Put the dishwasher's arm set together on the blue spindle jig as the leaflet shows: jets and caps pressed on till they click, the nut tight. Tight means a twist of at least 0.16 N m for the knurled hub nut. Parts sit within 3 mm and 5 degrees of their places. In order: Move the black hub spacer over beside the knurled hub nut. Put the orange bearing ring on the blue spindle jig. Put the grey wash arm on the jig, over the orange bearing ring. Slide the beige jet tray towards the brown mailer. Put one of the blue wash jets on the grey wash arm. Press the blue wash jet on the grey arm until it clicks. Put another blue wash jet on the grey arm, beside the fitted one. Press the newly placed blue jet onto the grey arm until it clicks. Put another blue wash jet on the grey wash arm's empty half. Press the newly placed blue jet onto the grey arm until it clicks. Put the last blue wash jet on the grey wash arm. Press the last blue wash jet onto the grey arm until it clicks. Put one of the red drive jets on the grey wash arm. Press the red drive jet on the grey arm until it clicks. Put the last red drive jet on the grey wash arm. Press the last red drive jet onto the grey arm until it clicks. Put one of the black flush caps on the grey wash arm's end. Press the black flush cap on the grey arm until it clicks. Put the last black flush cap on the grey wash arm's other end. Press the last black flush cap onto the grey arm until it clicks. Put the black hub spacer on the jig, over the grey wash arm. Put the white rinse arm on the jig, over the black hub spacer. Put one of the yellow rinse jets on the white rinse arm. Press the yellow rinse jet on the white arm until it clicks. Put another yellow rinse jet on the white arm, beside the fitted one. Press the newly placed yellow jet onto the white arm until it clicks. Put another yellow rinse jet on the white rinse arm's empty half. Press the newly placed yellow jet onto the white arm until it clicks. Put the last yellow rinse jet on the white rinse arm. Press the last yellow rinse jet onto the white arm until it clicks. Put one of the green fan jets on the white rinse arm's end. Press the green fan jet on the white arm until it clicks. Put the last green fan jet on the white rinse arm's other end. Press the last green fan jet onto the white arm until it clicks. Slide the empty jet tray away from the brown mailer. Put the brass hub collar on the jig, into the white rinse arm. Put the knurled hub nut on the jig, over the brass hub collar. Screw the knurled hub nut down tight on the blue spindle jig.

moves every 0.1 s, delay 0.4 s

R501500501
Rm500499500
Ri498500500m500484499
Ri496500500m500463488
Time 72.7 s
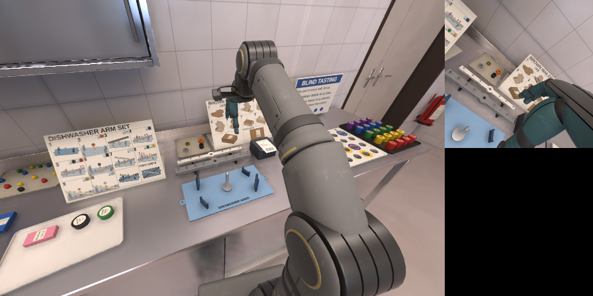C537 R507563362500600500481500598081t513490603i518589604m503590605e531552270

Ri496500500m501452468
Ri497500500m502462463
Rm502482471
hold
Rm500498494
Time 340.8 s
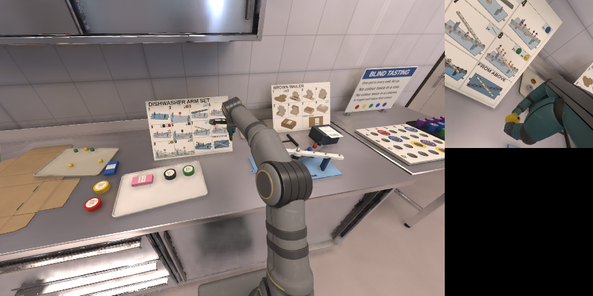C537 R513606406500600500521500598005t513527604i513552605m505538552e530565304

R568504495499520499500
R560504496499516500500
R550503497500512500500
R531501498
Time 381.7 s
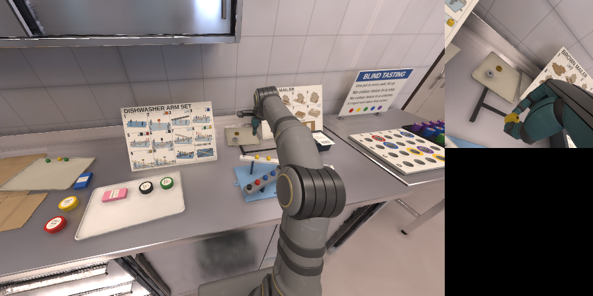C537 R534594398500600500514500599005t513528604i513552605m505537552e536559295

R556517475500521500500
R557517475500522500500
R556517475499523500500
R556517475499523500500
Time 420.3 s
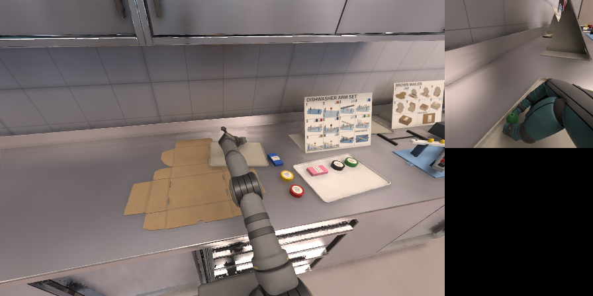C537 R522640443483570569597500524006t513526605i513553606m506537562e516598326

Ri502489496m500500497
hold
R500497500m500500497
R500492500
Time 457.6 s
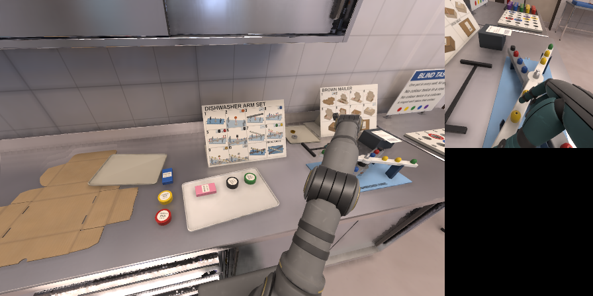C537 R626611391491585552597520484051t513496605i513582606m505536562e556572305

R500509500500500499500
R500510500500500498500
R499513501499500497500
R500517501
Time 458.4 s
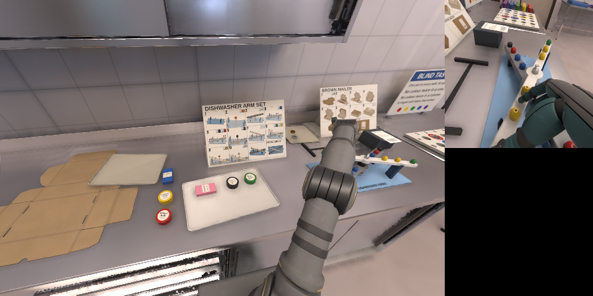C537 R627615391494585553597518482053t516494604i514581606m505536562e556572307

R500519504t490507501
Rt489507501i496503499
Rt489507501
Rt487508501i495503499
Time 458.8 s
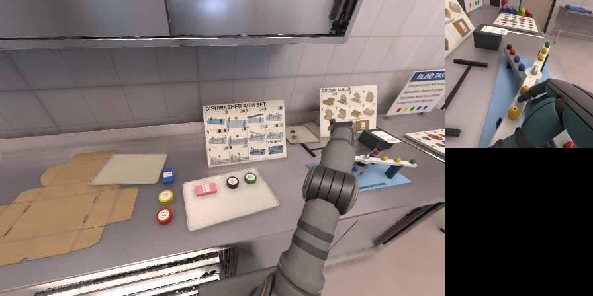C537 R627616391496585553597515482054t519492603i515581606m505536562e556572306

R501515503i495503498
R501507503t486509500i494503498
R501500503t486509500i494503498
R501494502
R500488500t488509500
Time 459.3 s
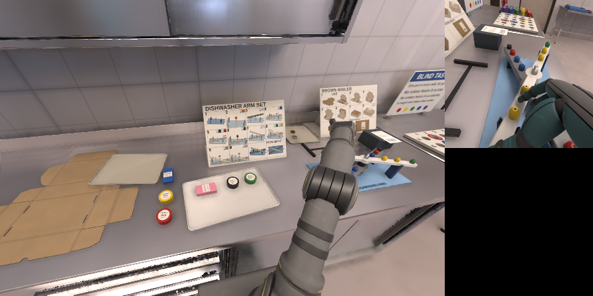C537 R627616391496585553597516482053t517494604i515582606m505536562e557572307

R500481498t491508500i501500500
R492479492t496505500i503498501
R480483482t507496500
R469490472t509501500i502492501
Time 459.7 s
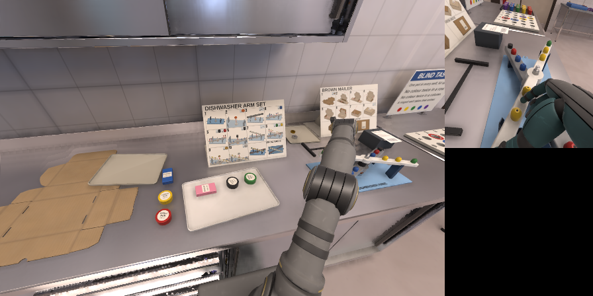C537 R626615391494585552597518482052t511496604i510584604m505536562e557573306

R463495465t509506500i501487500
R464499466t505510500i501487500
R469500471t502511500i500487500
R478500480t501510500i500487500
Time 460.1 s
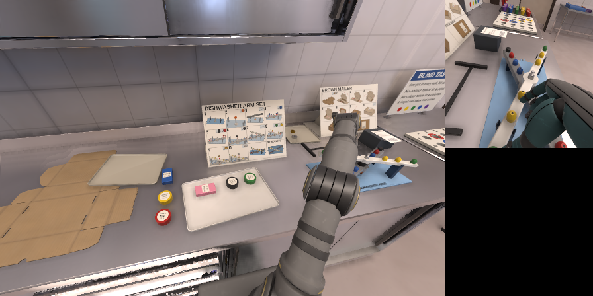C537 R623608387495586551597517481046t506501604i512583605m505536562e552566300

R488500489t500509500i500488500
Rt500508500i500488500
Rt500509500i500496500
Rt500509500i500496500
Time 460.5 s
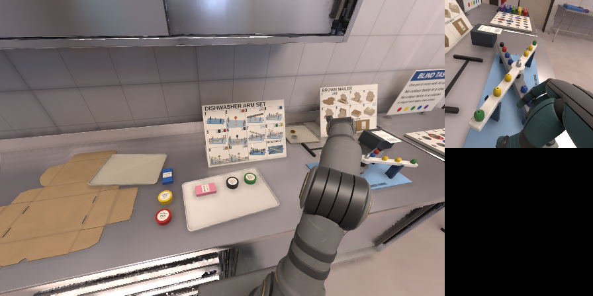C537 R611608377495585552597517482028t512511604i512567605m505536562e543558289

Rt501501499i501496499
Rt501500500i500498500
Rt500501500i500499500 B500507500
Rt501513497i502489497m500500499 B500519500
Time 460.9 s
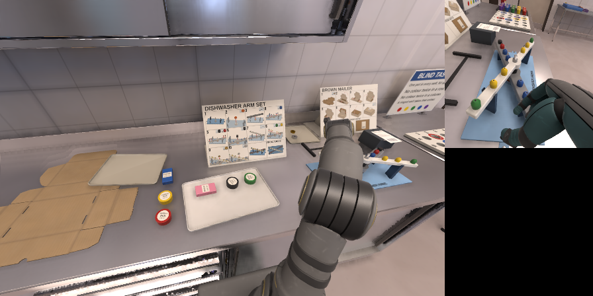C537 R609608375495586551597517481013t512521604i512556605m505536562e543557288

Rt500501500i500499500m500501500 B500532499
Rt500502500i500498500 B501544499
Rt501509497i501492497m500500499 B501553499
Rt499500500i499500500m500500501 B501559499
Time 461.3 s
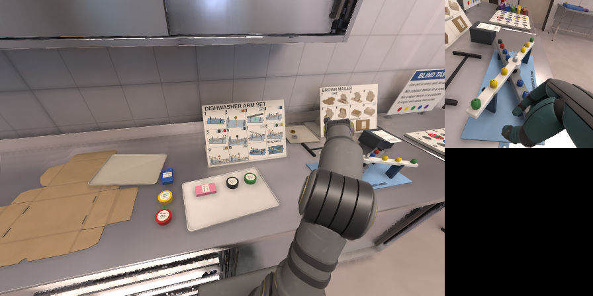C537 R609608375494586551597517481010t513523604i513554605m505536562e542557288

Rt500508498i501492498m500500498 B501562498
Rt499493502i499508502m500500501 B501563498
Ri499506502 B501559499
B500553499
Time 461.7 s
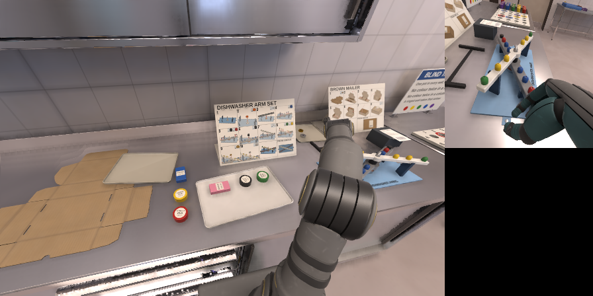C537 R609608375494586551597517481002t513528603i514549604m505537562e542557288

Rt500497501 B500543499
B500532499
B501519500
hold
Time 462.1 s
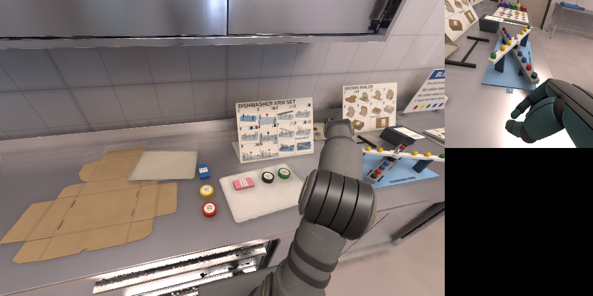C537 R609607375495586551597517481004t513528604i513551605m505537562e541557287

hold
hold
hold
hold
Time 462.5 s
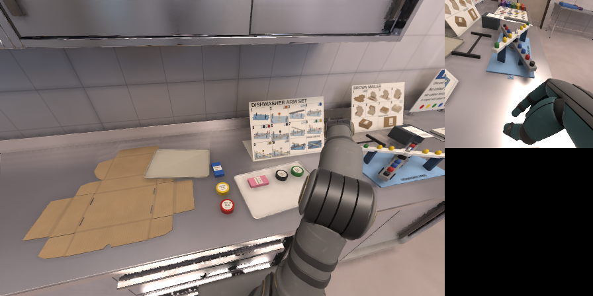C537 R610607375495586551597517481006t513526604i513552605m505537562e544557288

hold
R500493500
R500485500
R500479500
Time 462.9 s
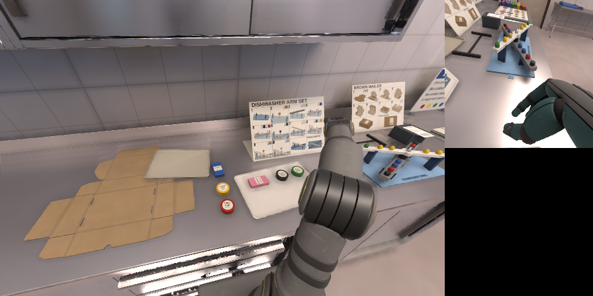C537 R609608375495586551597517481006t513526604i513552605m505537562e543557288

R500479501
R500485501
hold
hold
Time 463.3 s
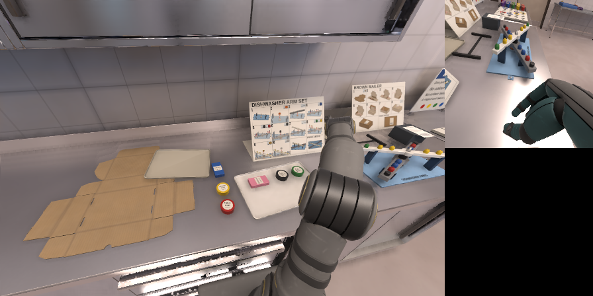C537 R609605374495586551597517481006t513526604i513552605m505537562e543557288

hold
hold
R498500501
R491502507499497499500
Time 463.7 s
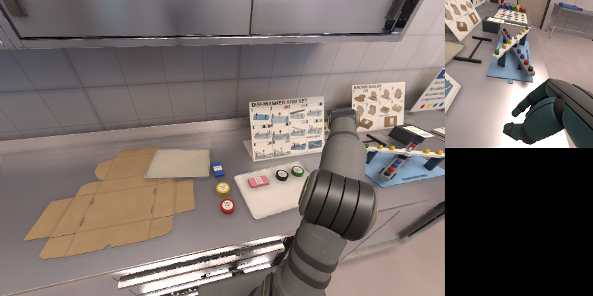C537 R609600375495586551597517481006t513526604i513552605m505537562e543557288

R477505517497492498500
R458510530495486496500
R437514542494479493500
R414518550492473491500
R392521554492467488500
R370524551492462486500e470506516
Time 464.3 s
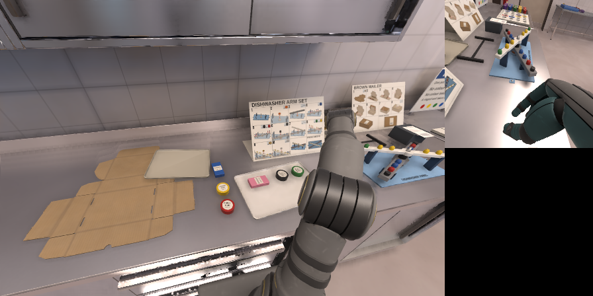C537 R607601377494586550597516484006t513526604i513552605m505537562e542557288

R352527543492457484500e464506515
R337527530493454483500e459507511
R328528513495452483500e457507507
R325528494497451483500
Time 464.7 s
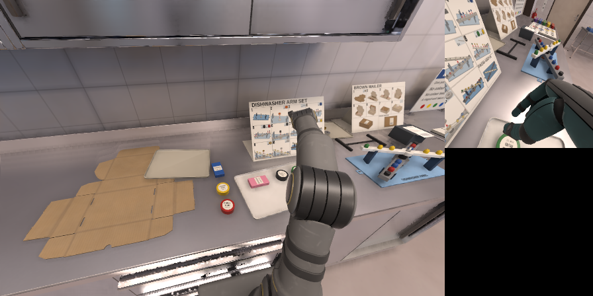C537 R575608394489592538598504517006t513526604i513552605m505537562e535559294

R329527476499452483500
R339525460500454484500
R355523449502457486500
R375520443502461489500e466506485
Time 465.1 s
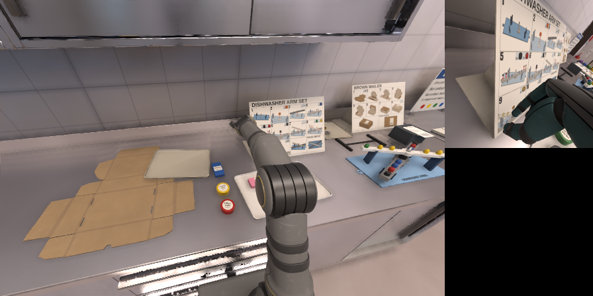C537 R521617403492596525575490565006t513526604i513552605m505537562e521561297

R399518444502467491500
R424513451502475493500
R449509464502482495500
R472505479501490498500
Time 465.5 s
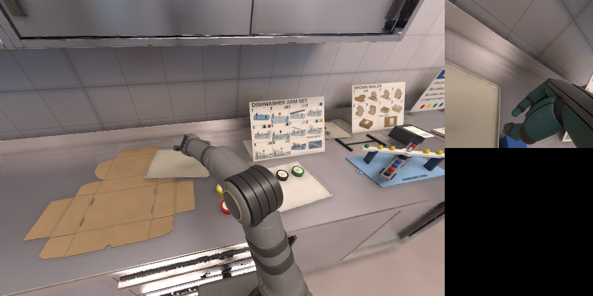C537 R473625393498598522535480592006t513526604i513552605m505537562e511563295

R488502491
hold
hold
hold
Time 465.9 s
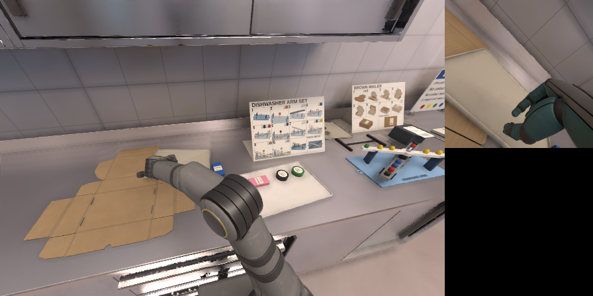C537 R444630376500597524501476597006t513526604i513552605m505537562e503565291

hold
hold
hold
R502499501
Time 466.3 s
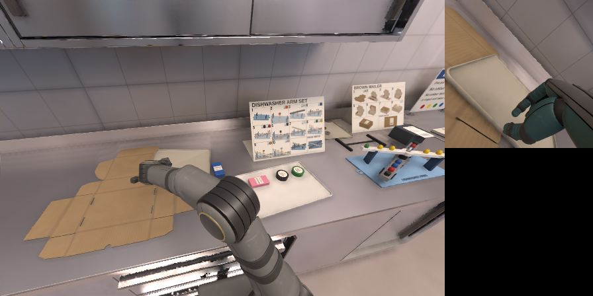C537 R440630374499597524497476597006t513526604i513552605m505537562e502565290

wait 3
R499505503
R496512505500499500500
R494518507
R494521507
R497520505500500500500
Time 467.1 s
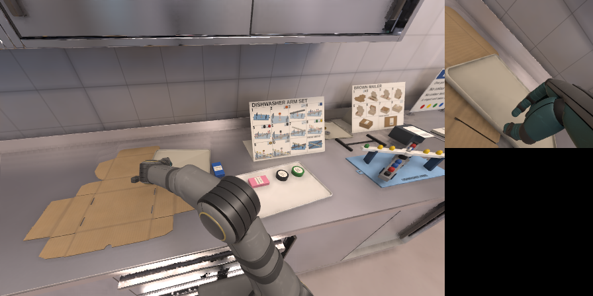C537 R441630374499597524497476597006t513526604i513552605m505537562e502565290

R499518502t500503500i500497500
R500512501t500505500i501495500
Rt500505500
Rt500502499i500497499
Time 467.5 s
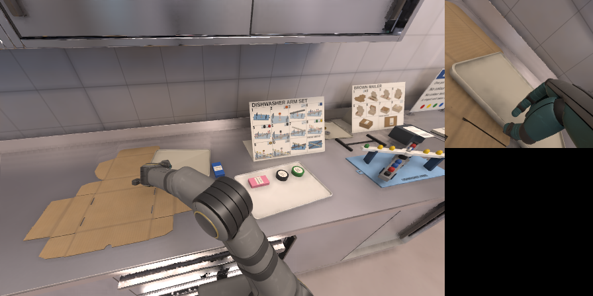C537 R439637376499597524496476597006t513526604i513552605m505537562e499568293

Rt501506498i501494498m500500499
Rt501509497i501490497m500500497
Rt501510497i502490496
Rm500500497
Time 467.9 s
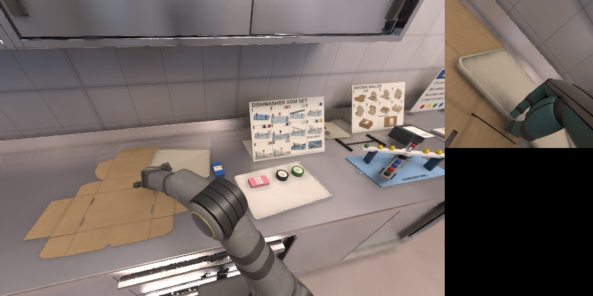C537 R438640376499597524496476597000t513530604i514548606m505537562e498569293

Rm500500497
R501499500498500500500i501492497
R501495501496500500500m500500497
R500493504495501500500
R498494509497502500500
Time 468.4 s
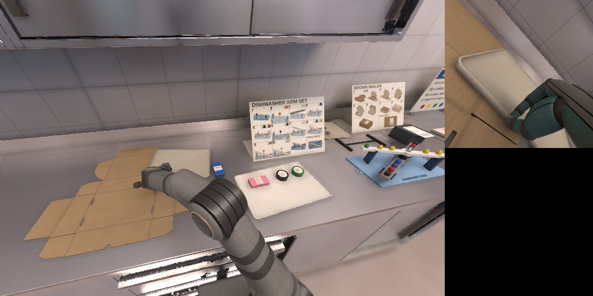C537 R438640376499597524496476597000t513534603i514545604m505537560e498569293

R497496515498503500500m500500498
R496498519499504500500
R497499523500505500500
R498499526500506500500m500500498
